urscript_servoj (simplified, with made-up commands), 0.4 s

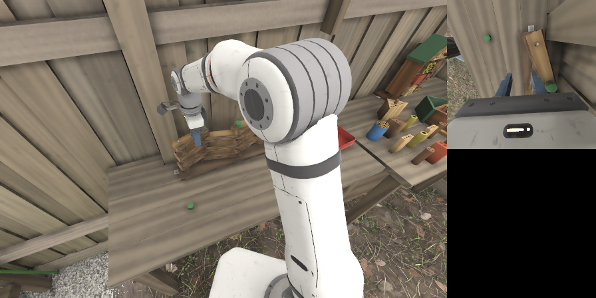R joints -46 26 92 0 62 99, 442 402 230, 0 0 -100, 79 61 0, 40. Torso joints 534. Base. Head 16 48. Camera -1 172 713, 64 18 -74, 27 -96 0
servoj([-0.8110, 0.4584, 1.6071, -0.0004, 1.0744, 1.7295])
rq_move(162)
set_torso([0.534])
set_base([0.000, 0.000, 0.0000])
set_head([0.2764, 0.8378])

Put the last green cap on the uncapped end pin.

servoj([-0.9096, 0.4221, 1.8809, 0.0022, 0.8384, 1.8267])
set_head([0.2742, 0.8380])
